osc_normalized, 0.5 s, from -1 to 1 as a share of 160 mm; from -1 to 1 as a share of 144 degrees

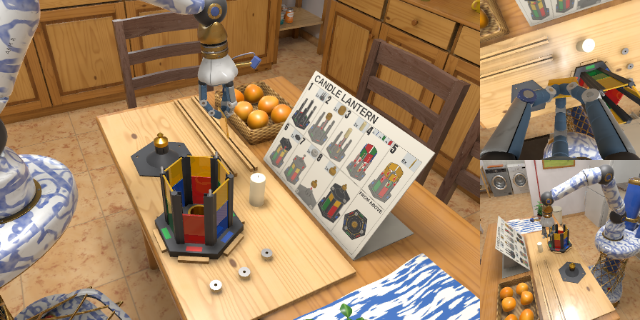R 514 -247 238, 5 -10 -99, -94 -34 -1, 0, tips 0 -6 145, 6 2 145, -8 6 145. Base. Camera -147 -806 763, 63 48 -61, 62 -78 3

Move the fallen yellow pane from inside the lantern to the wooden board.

[0.321, 0.180, -0.568, 0.042, 0.032, 0.057, 0.53, 0.000, 0.028, -0.022, -0.028, -0.019, -0.043, 0.025, -0.013, -0.034, 0.000, 0.000, 0.000]
